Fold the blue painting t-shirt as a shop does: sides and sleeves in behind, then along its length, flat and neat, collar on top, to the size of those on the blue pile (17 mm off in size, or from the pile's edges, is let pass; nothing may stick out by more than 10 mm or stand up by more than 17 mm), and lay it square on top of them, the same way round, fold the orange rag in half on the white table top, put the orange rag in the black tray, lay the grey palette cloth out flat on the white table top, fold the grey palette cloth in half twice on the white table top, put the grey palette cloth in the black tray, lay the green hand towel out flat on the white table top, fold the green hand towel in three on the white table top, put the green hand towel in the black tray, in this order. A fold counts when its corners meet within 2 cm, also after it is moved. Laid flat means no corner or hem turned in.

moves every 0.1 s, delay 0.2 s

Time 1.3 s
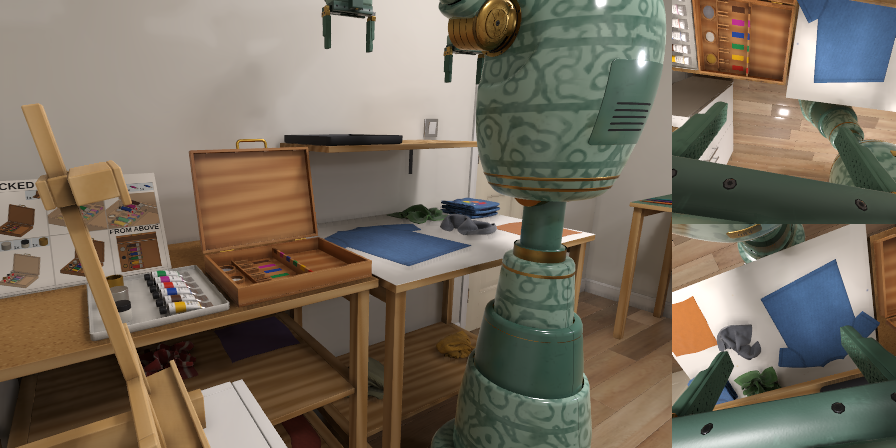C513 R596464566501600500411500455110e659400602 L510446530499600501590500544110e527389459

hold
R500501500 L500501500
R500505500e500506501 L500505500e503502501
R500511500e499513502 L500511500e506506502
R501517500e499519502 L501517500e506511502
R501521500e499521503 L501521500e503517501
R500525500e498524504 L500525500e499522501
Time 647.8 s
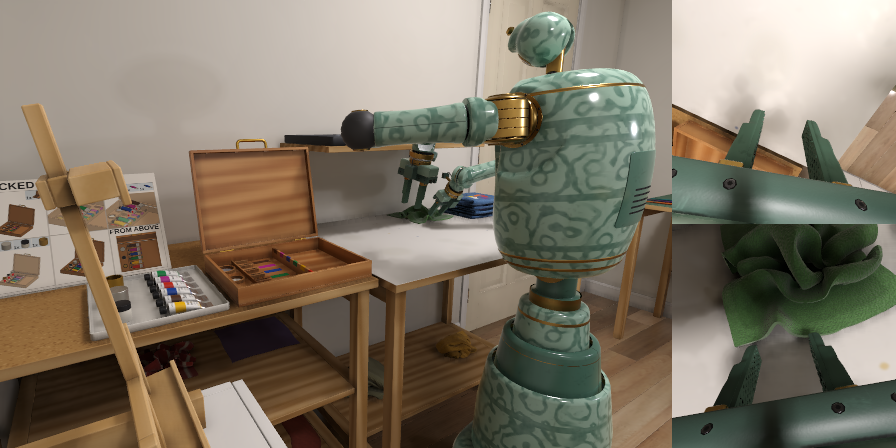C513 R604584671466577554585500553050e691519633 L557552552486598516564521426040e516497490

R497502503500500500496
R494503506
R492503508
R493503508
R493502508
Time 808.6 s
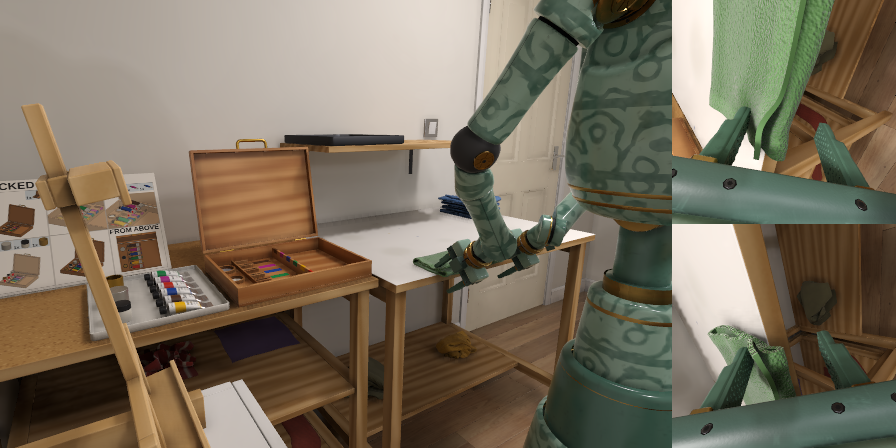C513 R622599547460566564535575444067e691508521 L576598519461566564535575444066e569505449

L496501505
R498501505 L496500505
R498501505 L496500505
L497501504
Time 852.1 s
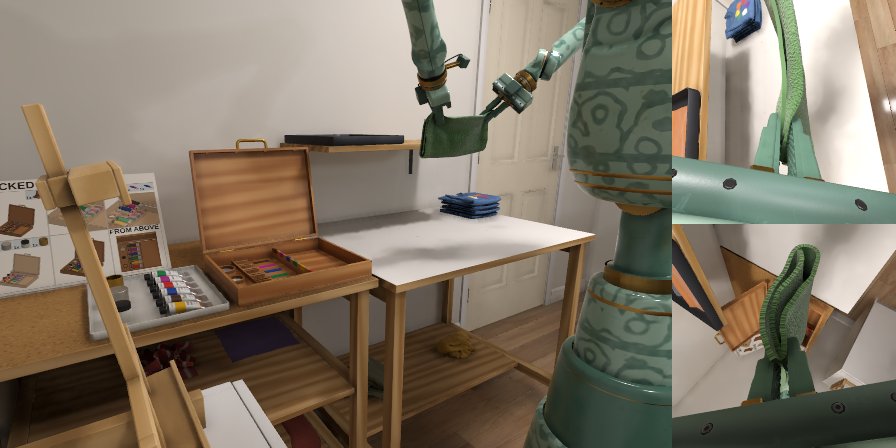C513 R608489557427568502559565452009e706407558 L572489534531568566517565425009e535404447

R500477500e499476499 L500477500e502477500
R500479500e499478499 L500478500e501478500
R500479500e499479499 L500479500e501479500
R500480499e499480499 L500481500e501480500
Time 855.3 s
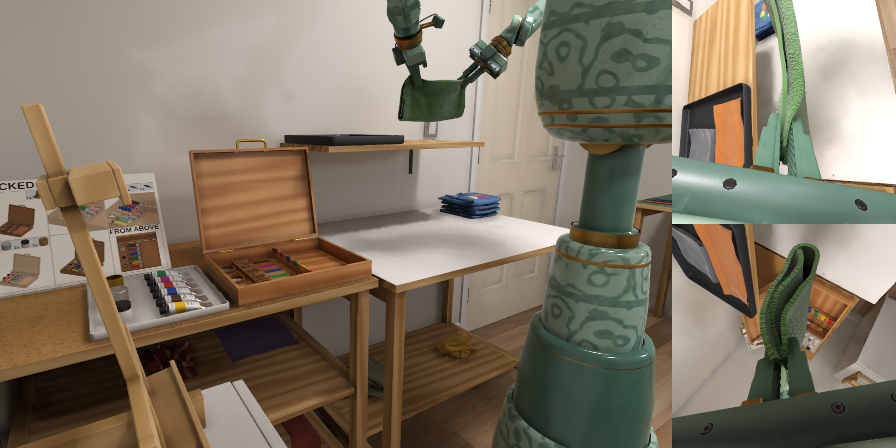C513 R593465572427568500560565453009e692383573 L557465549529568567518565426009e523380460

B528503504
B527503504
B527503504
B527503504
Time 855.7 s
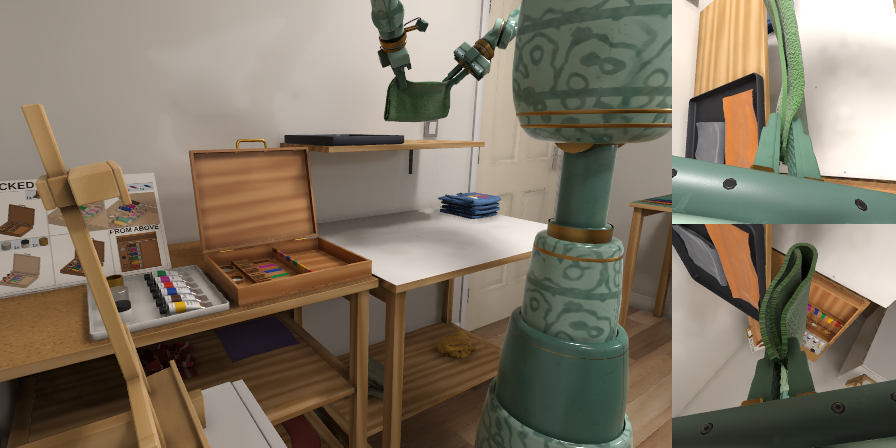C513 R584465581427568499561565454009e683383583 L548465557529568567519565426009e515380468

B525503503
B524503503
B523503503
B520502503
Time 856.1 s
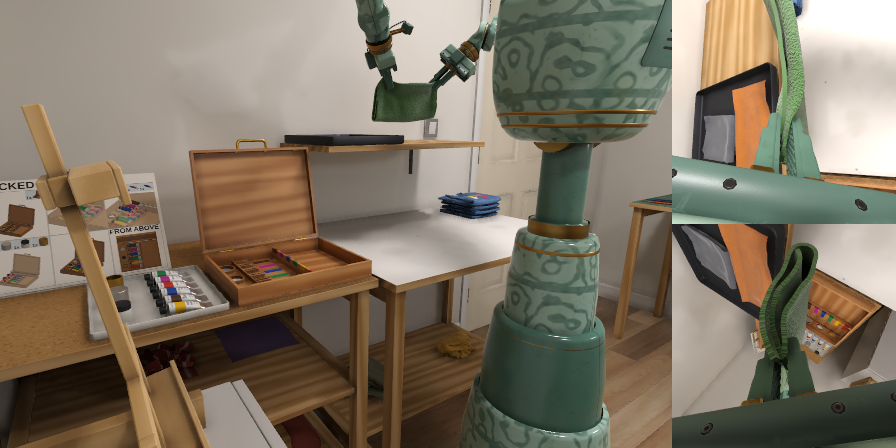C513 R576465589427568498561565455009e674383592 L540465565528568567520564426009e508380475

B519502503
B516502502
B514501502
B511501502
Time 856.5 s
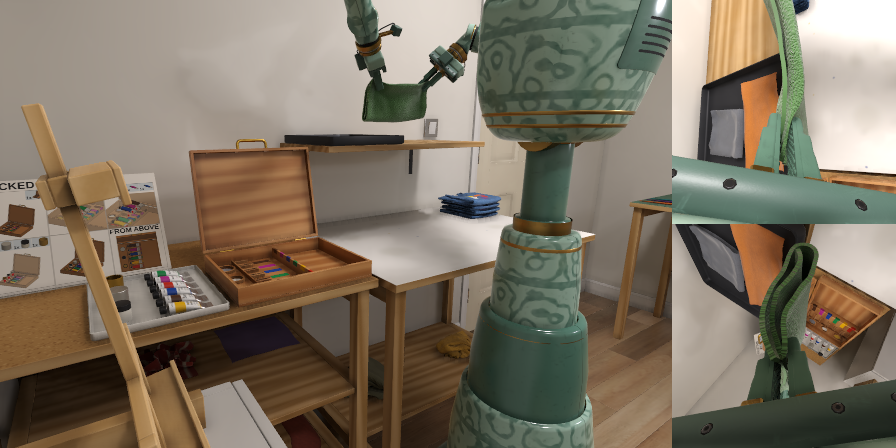C513 R569465595427568498561565455009e667383599 L534465571527568568521565426009e502380481

B509501501
B506501501
hold
hold
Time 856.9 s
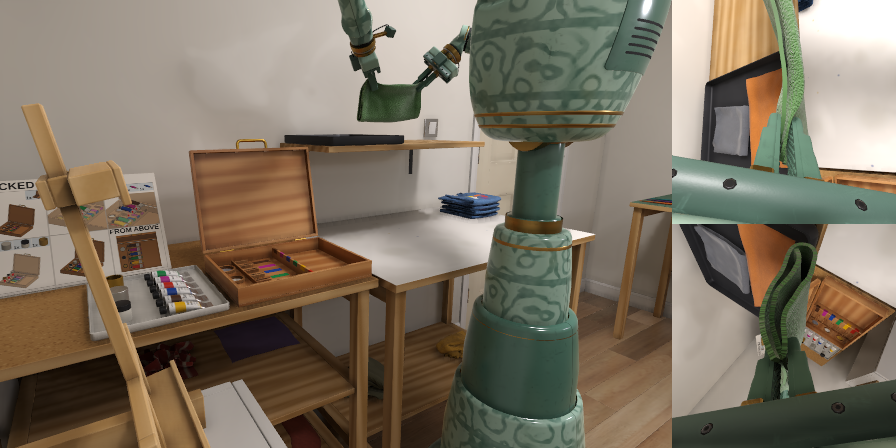C513 R566465598427568498562565455009e663383604 L530465574527568568521564426009e499380484

hold
hold
hold
hold
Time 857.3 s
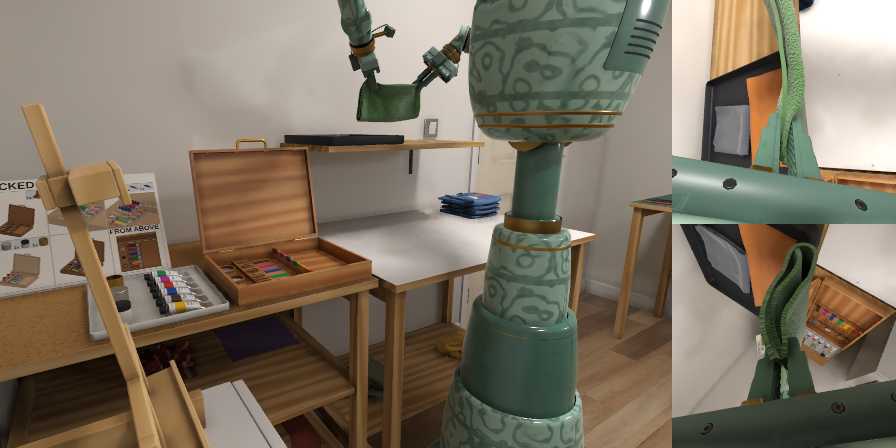C513 R565465598427568497562565456009e663383604 L530465573527568568521565427009e498380484

hold
hold
hold
hold
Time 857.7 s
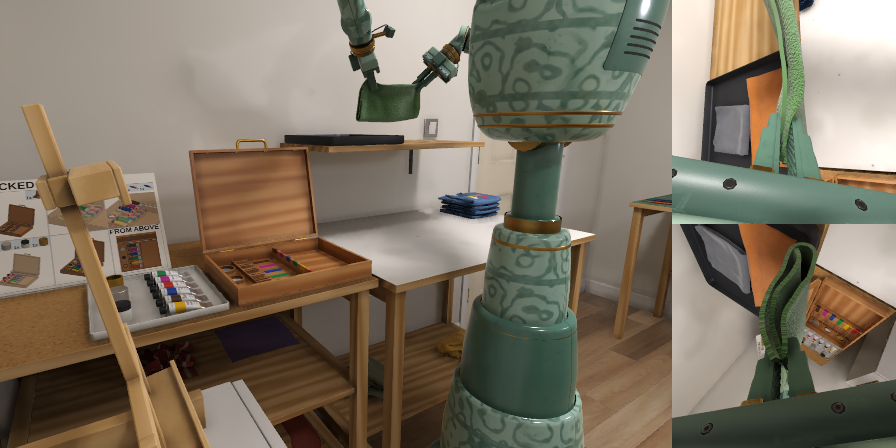C513 R565465598427568497562565455009e663383604 L530465574527568568521565427009e498380484

hold
hold
hold
hold
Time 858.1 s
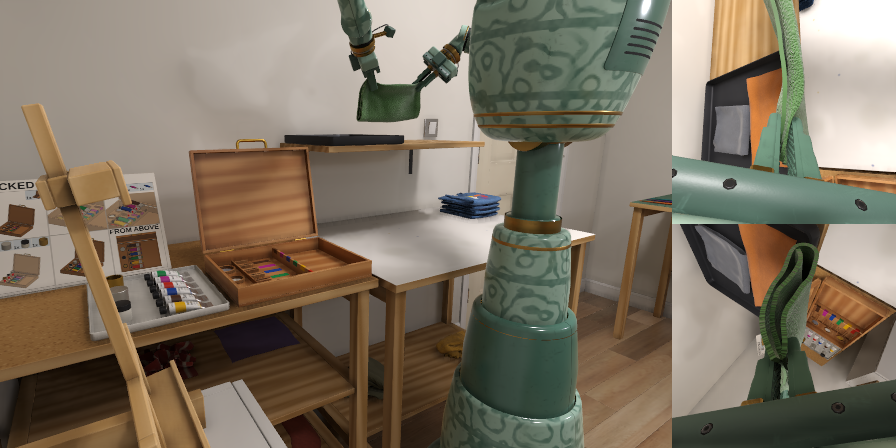C513 R565465598427568497562565455009e663383604 L530465574527568568521565427009e498380484

hold
hold
R494499505 L494499506
R487500511 L487499512
R483500515 L482500515500501500500
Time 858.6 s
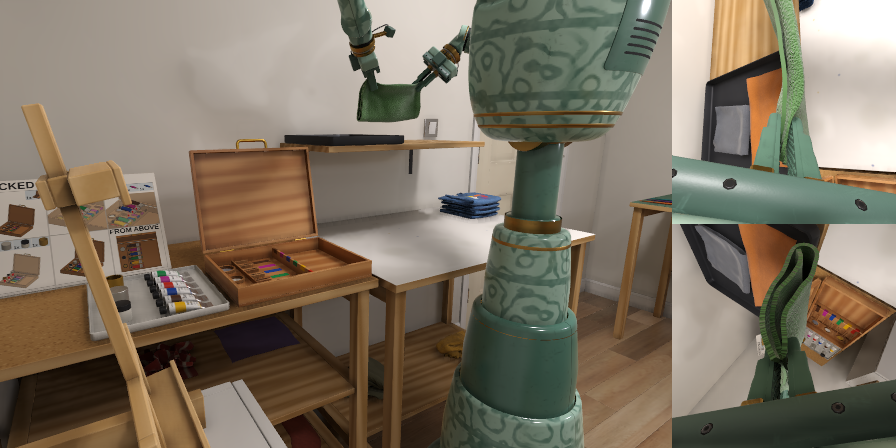C513 R565465598427568497562565455009e663383604 L530465574527568568521565427009e498380484

R482500515 L481500515e501505507
R482499515 L481500515
R482499514500501500500 L481500515
R483500515 L482499516
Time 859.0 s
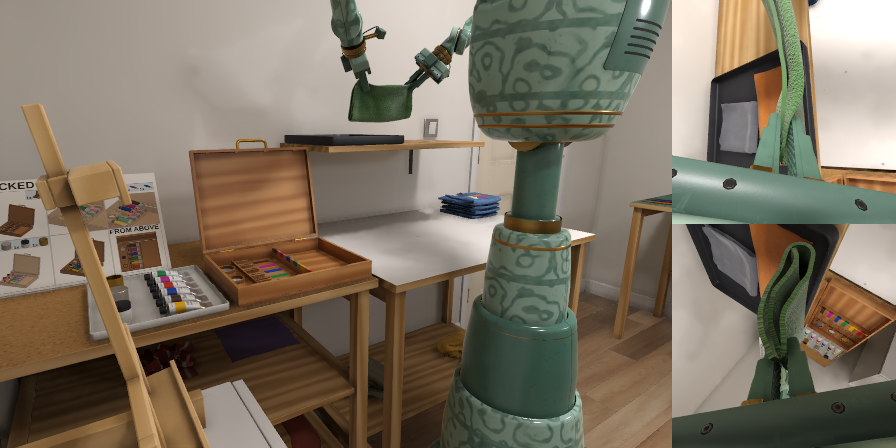C513 R559465604427568497562565455009e655381603 L524465579528568568520565427009e500380488

R483500515 L482500516500501501500
R482500516e479502494 L482500516
R482500516501501499500e482506496 L482499515
R483500515 L482499515e500513508
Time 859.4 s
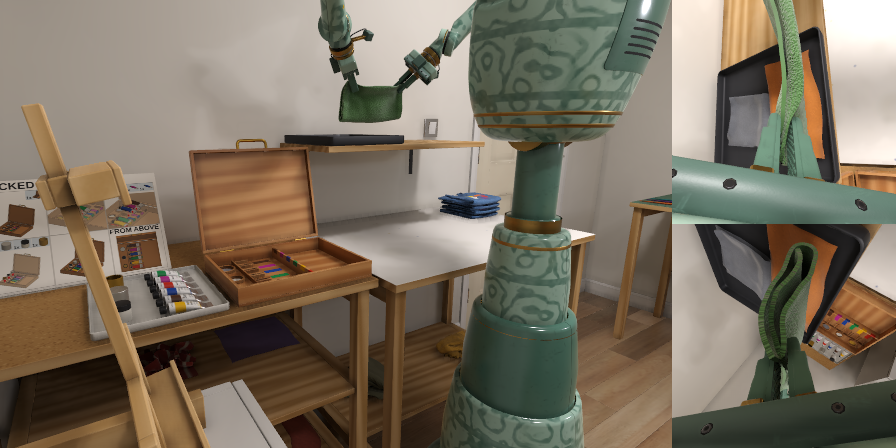C513 R551465610427568498561565455009e645380600 L515465586528569567520564426009e501383492

R483499514 L483499516501501500500
R485500514 L484501515
R487502514 L486502514500500500500e501517509
R489503515 L488502514e501518509
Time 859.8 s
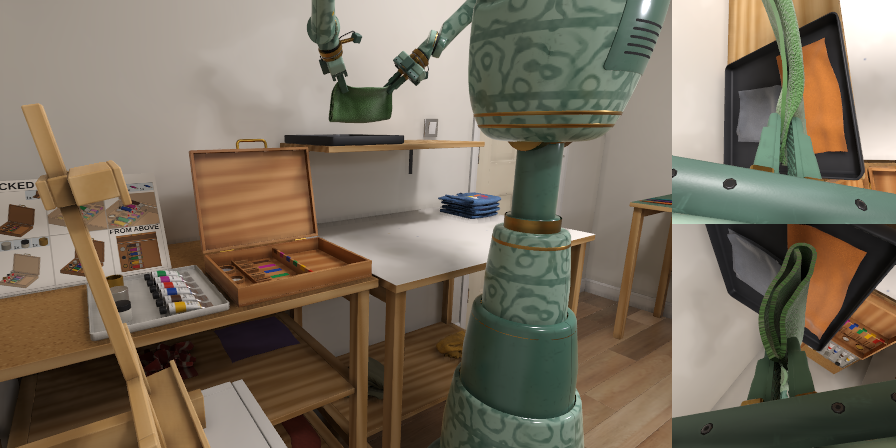C513 R543465617427569499562565455009e637383598 L507465593528568567519565426009e501388496

R489502514 L488503514e503517509
R488502514 L489502514e504517509
R488503513 L489503513e505518511
R489503514 L488503513e506519511
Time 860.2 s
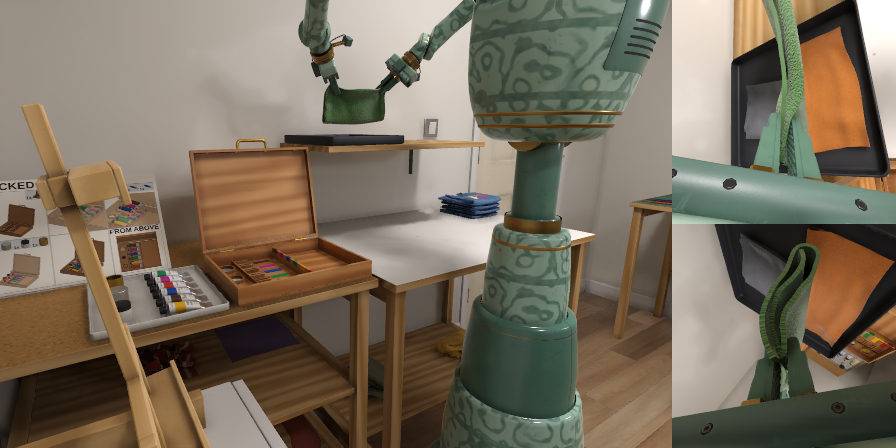C513 R537466623427568499562565455009e631388597 L502466599529569567519565426009e502396500

R489503514 L488503514
R488502514 L487502514
R488503513e488526494 L489503514
R489502513e488527494 L490502513
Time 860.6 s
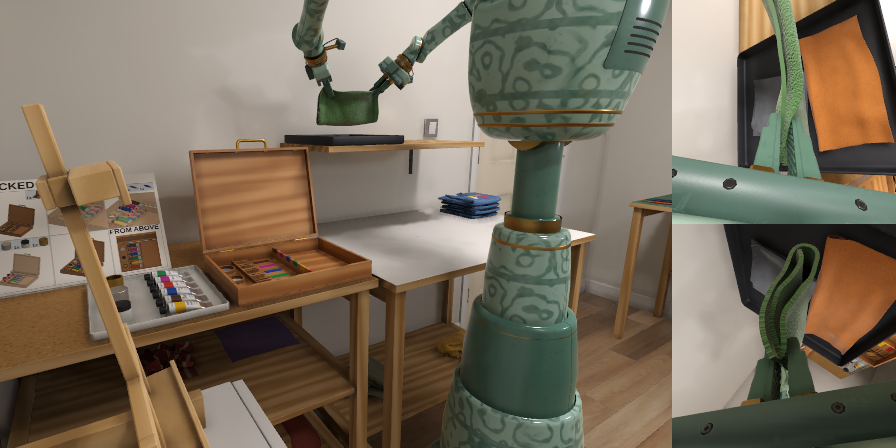C513 R532468629427568499561565455009e626395595 L496468605529569567519565426009e505404506

R491502512 L490502512
R492502509 L493501509e534532527
R496500505 L497498504e525521518
hold
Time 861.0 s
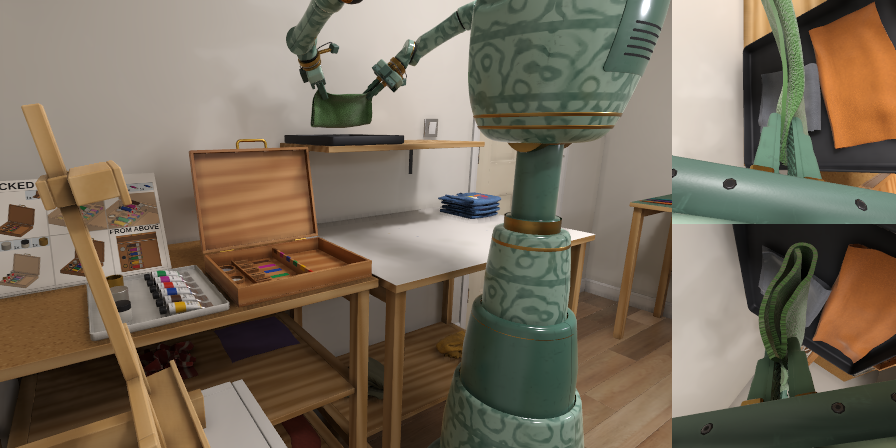C513 R527469635427568498562564455009e620407592 L491469611529569567519564426009e513414515

R501499500
hold
hold
hold
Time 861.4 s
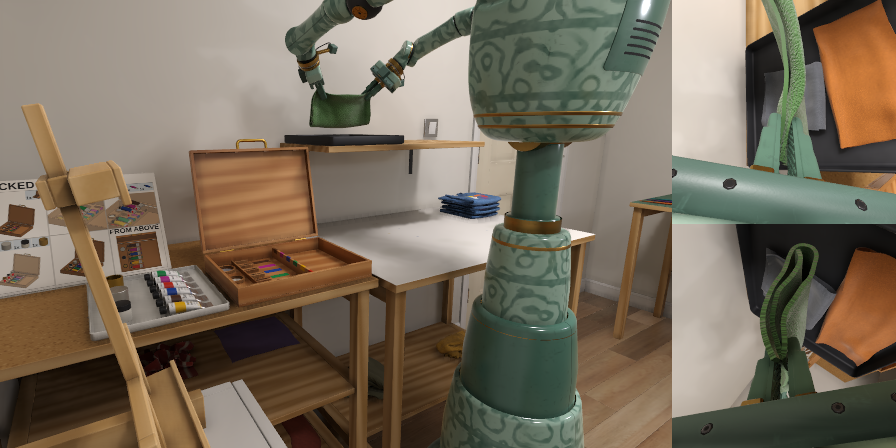C513 R526470636427568499561565455009e617412590 L491469612529568567519565426009e520419520

hold
hold
hold
hold
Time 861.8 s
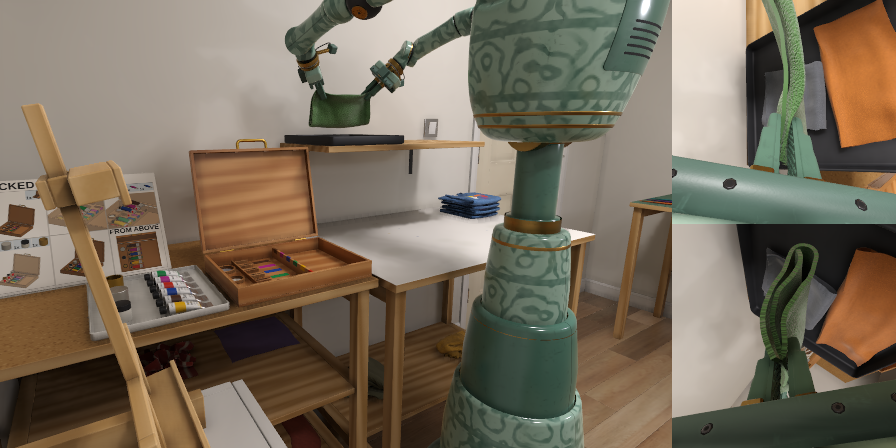C513 R526470636427568499561565455009e617412590 L490469612528568567519565426009e520419519

hold
hold
hold
R502503499500501500500 L501503499e497498497
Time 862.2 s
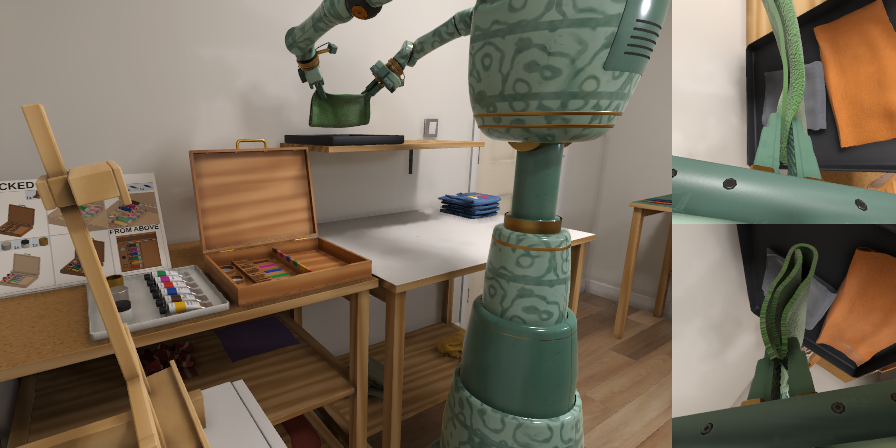C513 R526470636427568499561565455009e617412590 L490469612528568567519565426009e520419519

R503507498 L502507498501501500500e494498493
R503508497e508502505 L502509498e495500493
R502508497501500500500e508501506 L503508498501501501500e495502497
R503508498501501501500 L503508498
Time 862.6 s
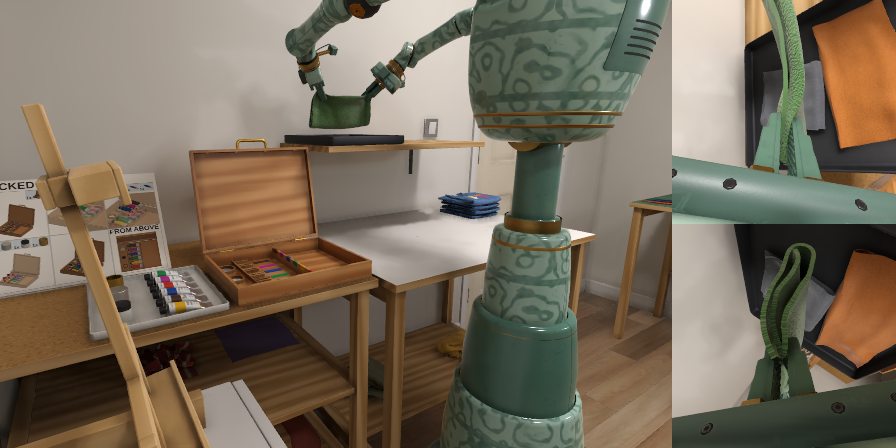C513 R526471636427568499561565454009e618412590 L491471612529568567519565426009e518419518

R503508498 L502508498
R504509496501500500500 L503509497
R503507496502500500500 L503508496501500501500
R503507495502500501500 L503507495502500501500
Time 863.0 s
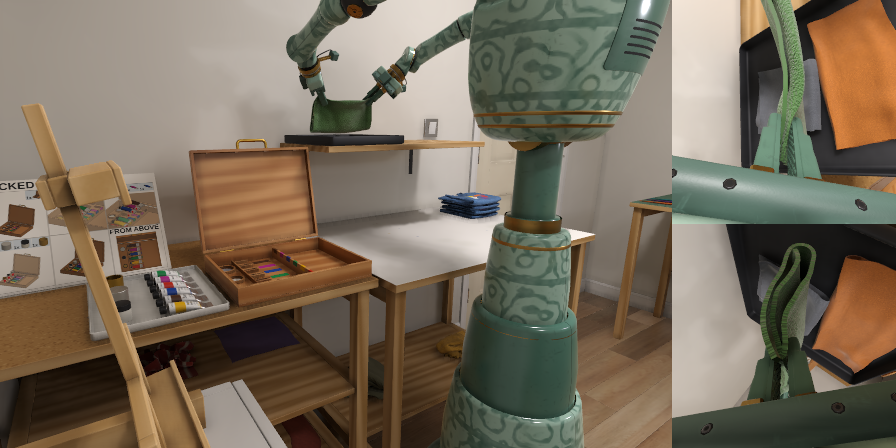C513 R527475635426567501560566454009e621412592 L492475611529568568517566427009e516420517

R503507495e508504506 L503507494
R504507495501500501500 L503507494501500501500
R504507495501500501500 L503507495
R504508494501500501500 L504508495501501501500
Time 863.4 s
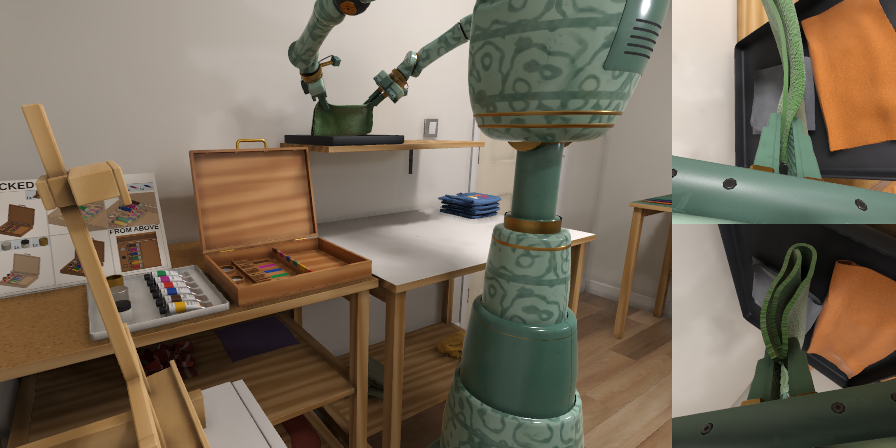C513 R528478633426567502559567456009e624412594 L493478610528567569517567428009e512418512

R504509493501500501500 L504509493502501501500
R504510493502500501500 L504509492502500501500
R504509492 L504508492
R505508492 L505508493501500501500
